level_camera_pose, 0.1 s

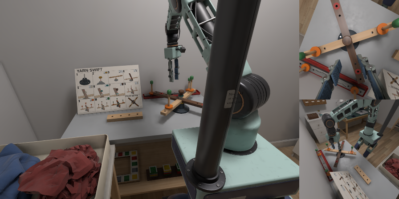R 146 282 892, 8 99 -6, -66 1 -76, 48. Base. Camera 487, -1 44 90, 100 3 0
R536570473508599494434501424048 B500500500

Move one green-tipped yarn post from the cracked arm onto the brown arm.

R530569480515599494463500407048
